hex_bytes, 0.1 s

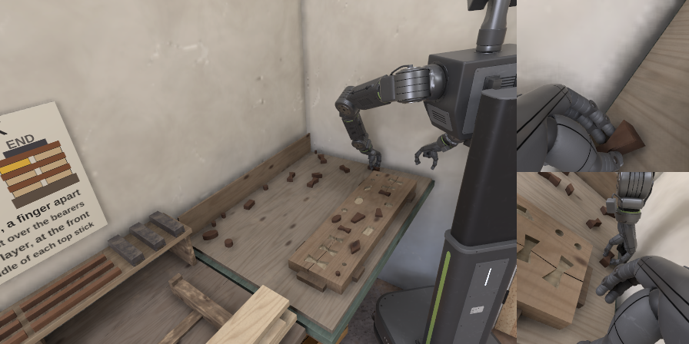R 640 683 1180, -2 100 4, -58 -4 81, 50, tips 13 8 104, 20 70 105, 5 71 106, -9 34 56, -18 33 50. L 506 798 1410, 0 100 0, -86 0 -52, 16, tips 13 -25 105, 20 -53 106, 5 -54 105, -8 -34 56, -17 -33 50. Base. Camera 837, -5 47 88, 99 11 0

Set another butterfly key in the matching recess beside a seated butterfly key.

8008008008008008005FC800800800800800800800800800800800800800800800800800800800800800FFF8007E9800800814800800814800800800800800800800800800800
